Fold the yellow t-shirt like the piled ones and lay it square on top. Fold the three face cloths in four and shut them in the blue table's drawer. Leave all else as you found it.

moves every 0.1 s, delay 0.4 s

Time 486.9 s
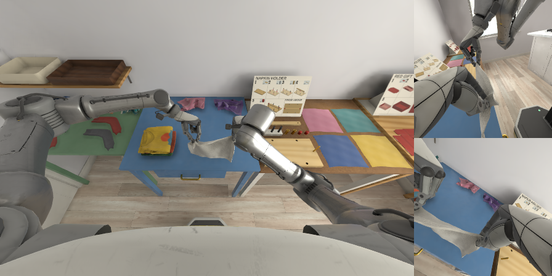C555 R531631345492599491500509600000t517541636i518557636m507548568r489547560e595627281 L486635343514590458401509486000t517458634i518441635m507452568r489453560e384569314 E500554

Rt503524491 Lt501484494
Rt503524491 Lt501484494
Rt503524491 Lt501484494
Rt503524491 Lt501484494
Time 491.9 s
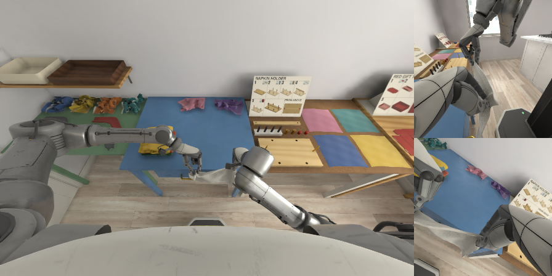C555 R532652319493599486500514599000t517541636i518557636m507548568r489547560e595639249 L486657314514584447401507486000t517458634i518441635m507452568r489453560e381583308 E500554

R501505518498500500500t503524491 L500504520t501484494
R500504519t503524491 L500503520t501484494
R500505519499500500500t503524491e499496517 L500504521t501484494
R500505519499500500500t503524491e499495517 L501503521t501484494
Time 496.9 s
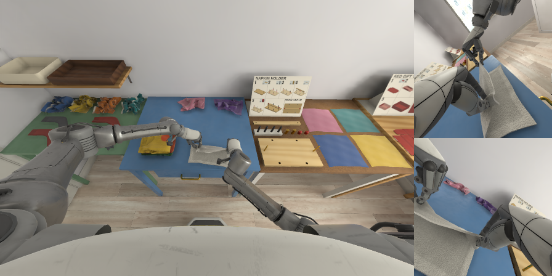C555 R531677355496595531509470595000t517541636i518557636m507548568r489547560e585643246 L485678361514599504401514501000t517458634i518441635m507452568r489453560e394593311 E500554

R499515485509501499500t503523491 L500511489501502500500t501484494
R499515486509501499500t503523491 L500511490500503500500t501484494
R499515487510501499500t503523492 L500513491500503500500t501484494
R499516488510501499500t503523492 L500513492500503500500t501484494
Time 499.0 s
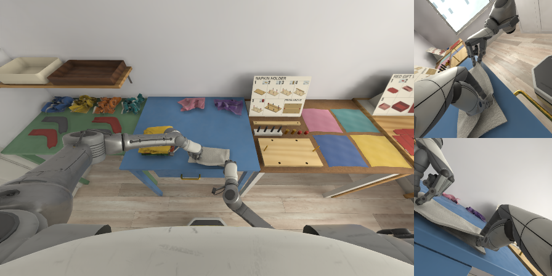C555 R529693341503576565511436576000t517541636i518557636m507548568r489547560e582644229 L484694351505600500401505513000t517458634i518441635m507452568r489453560e399599311 E500554

Rt503523492 Lt501484494
Rt503523492 Lt501484494
Rt503523492 Lt501484494
Rt503523492 Lt501485495i502514495
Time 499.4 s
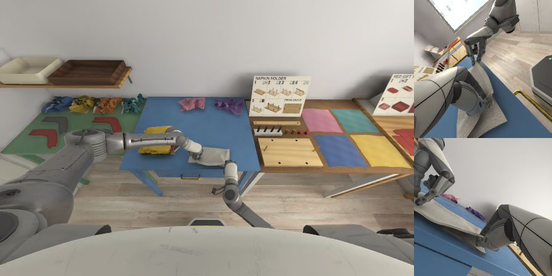C555 R529693341503576565511436576000t517541636i518557636m507548568r489547560e582644229 L484694351503600500401503513000t517458634i518441635m507452568r489453560e399599312 E500554

Rt503523492 L499500499t501490497i501510497m500500502r500501503
Rt503523492 Lt500499499i500501499m499501505r500501505
Rt503523492 L498500500t499505500i499495501m499501511r500504508
Rt503523492 L497500500t499504500i499496501m500501506r500503508
Rt503523491 L497500500t499507501i499493501m500500503r500501506
Rt503523491 L497500499i499495500m500500502r500500503
Rt503523492 L497500499t499506500i499492500m500501504
Rt503523492 L497499499t500501500i499496500
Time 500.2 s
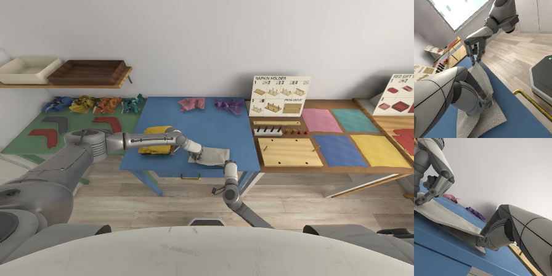C555 R529693341503576565511436576000t517541636i518557636m507548568r489547560e582644229 L484694351503600500401503513000t517459634i518439635m507453573r489455565e399599311 E500554

Rt503523492 L498500500t500503500i499494500m500500502
Rt503523492 L498500500i499495500
Rt503523492 L498500500t499505500i499492500
Rt503523492 L497499499t500503500i499495500
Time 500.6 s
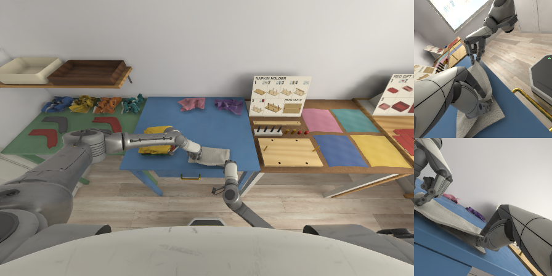C555 R529693341503576565511436576000t517541636i518557636m507548568r489547560e582644229 L482695351503600500401503513007t516466635i517433635m507453578r489457571e399599311 E500554

Rt503523492 L497500499t499505500i499493500
Rt503523492 L498500499i500496500
Rt503523492 L498500499t499507500i500493500
Rt503523491 L498500499t499509500i500492500
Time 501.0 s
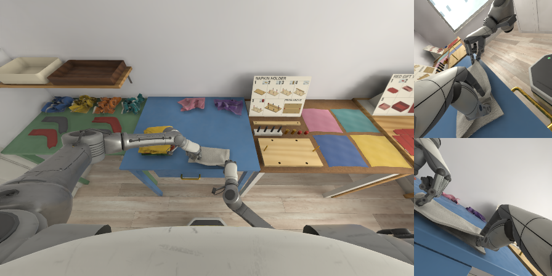C555 R529693341503576565511436576000t517541636i518557636m507548568r489547560e582644229 L481695351503600500401504513013t515469634i516427635m507453580r489457571e398599311 E500554

Rt503523491 Lt499508499
Rt503523492 Lt499506499
Rt503523492 L500499499
Rt503523492 Lt501493500i501504500m500500499
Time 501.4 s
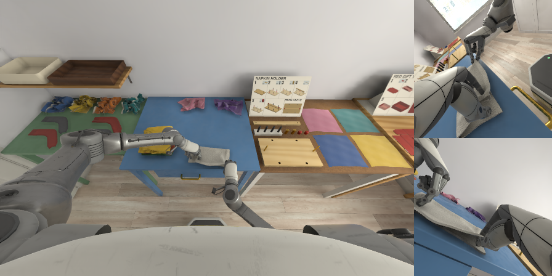C555 R529693341503576565511436576000t517541636i518557636m507548568r489547560e582644229 L480695351503600500401504513020t515473634i516421635m507453580r489457571e397598310 E500554

Rt503523492 Lt501485499i501512499m500500497r500500497
R500498500t502517494i502486494m500500503r500499503 L501498499t502479497i502518498m500500496
R500498501t501509497i501494498m500499506r500497507 L500496499t501484497r500500497
R500498501t500500498i500502499m500499511r500498506 L500495499t500491498m500500497r500500497
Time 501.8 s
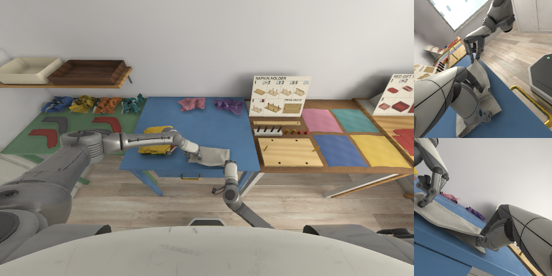C555 R529693341503576565511436576000t517541636i518557636m507548568r489547560e582644229 L480695351503600500401504513030t513481633i516416635m507453580r489457571e397598310 E500554

R501498500t500501499i500499499m500499508r500499506 L500495499t499499501i500502500m500500497r500500497
R501497500t500498499i500502499m500500506r500499505 L500494499t499502502i500499501m500500497r500500497
R500498499 L500492499t499503502i499497501m500500497r500499497
R499499497t499495499i499505499 L500490499t499502501
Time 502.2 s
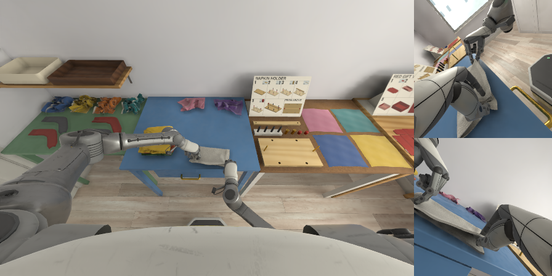C555 R529693341503576565511436576000t517542635i517559636m507548571r489545563e582644229 L480694351503600500401504513005t517462631i517430634m507453576r489457568e397598310 E500554

R499499494t500498500i500503500 L499488499t498511501i499493501m500500504r500500506
R499499489t499496500i499505500 L499486497t497514501i499491501r500501506
R499499491t499494500i499506500 Lt498513501i500491501r500501506
Rt499493500i499507500 L500496498i500495500m500500502r500500503
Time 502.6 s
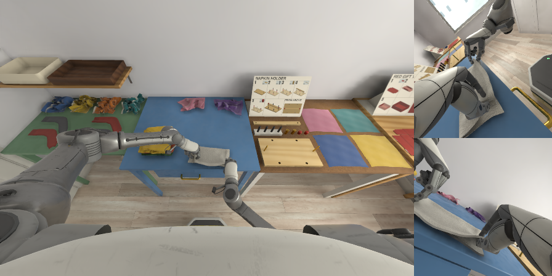C555 R529692342503576565511435576000t517540634i518561635m507547580r489543570e582644229 L480692351503600500401503513005t517463633i517431634m507453573r489456565e396597310 E500554

Li500498500m500500504
hold
hold
R499499489t500498500i500502500
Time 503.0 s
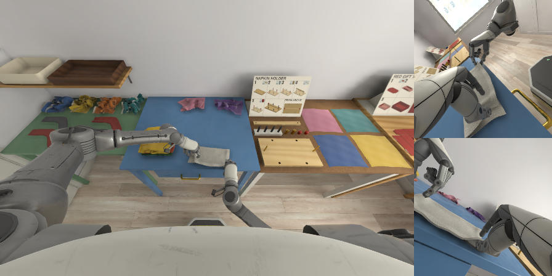C555 R529692339503576565511436576005t516536634i517565635m507547580r489543571e582644227 L479688351503600500401503513022t514475634i516422635m507453577r489457570e393594311 E500554

R499497479
R501492475t500498500i500502500
R504487477t500498500i500502500
R506483480t500498500i500502500
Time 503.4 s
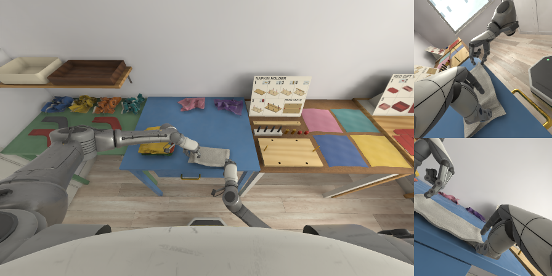C555 R529692339503576565511436576012t515531634i516570635m507547580r489543571e582644226 L479688351503600500401503513025t514478634i516420635m507453580r489457572e393594310 E500554

R508480484t500498500i500503500
R511478488t500498500
R513477491t500498500
R514477493
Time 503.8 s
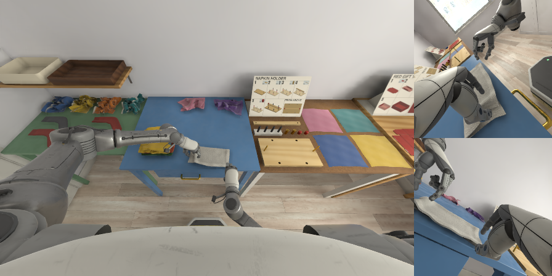C555 R529689330503576565511436576015t515529634i517572635m507547580r489543571e584642219 L479688351503600500401503513025t514478634i516420635m507453580r489457572e393594311 E500554

R515476494t500498500i500502500
R515477495
R514478497
R509486498i499500500
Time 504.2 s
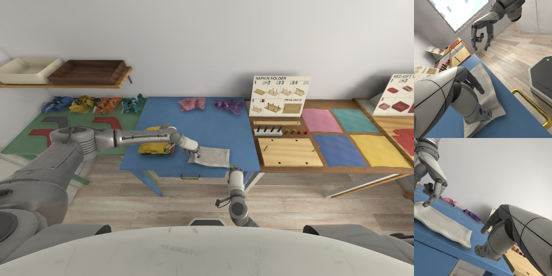C555 R533680324503576564511436576018t515527634i517575635m507547580r489543571e588639211 L479688351503600500401503513025t514478634i516420635m507453580r489457572e393594311 E500554

hold
hold
hold
hold
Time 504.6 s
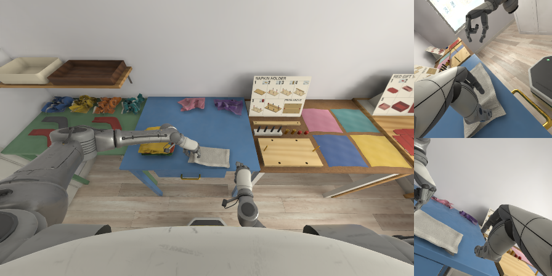C555 R539671323502576564511436576021t514525634i517577635m507547580r489543571e592636206 L479688351503600500401503513025t514478634i516420635m507453580r489457572e393594311 E500554

L497493494503494500500
L495487489505487500500
L495484485506485498500
L496486484506485498500
L497487485506484498500
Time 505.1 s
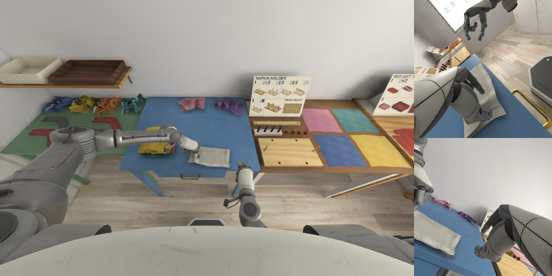C555 R540670323503576565511436576021t514525634i516577635m507547580r489543571e593636205 L479688351503600500401503513025t514478634i516420635m507453580r489457572e393594311 E500554

L498489485507484498500
L497491486507484498500
L497493486507485499500
L498495485507485499500
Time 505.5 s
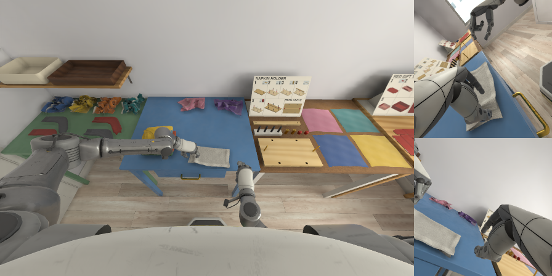C555 R540669323503576565511435576021t514525634i516577635m507547580r489543571e593636206 L477682346504600508400504493025t514478634i516420635m507453580r489457572e383596302 E500554

L499496485507484499500t500501500
L499498485506484498500
L499500485507485497500i500499500
L499501485507485496500t500502500i500498500
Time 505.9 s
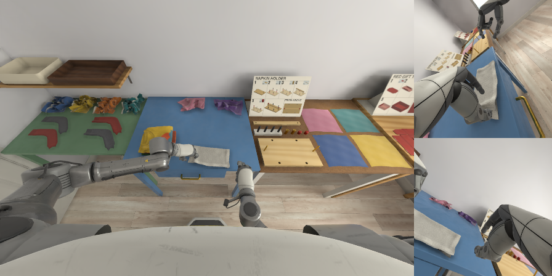C555 R540670323503576565511435576021t514525634i516577635m507547580r489543571e593636206 L476678341503598517404508472025t514478634i516420635m507453580r489457572e378609283 E500554

L500502485507485495500
L500504486508486494500t500503500i500497500
L499506486508486494500t500501500i500499500
L499507485508486495500t500504500i500496500
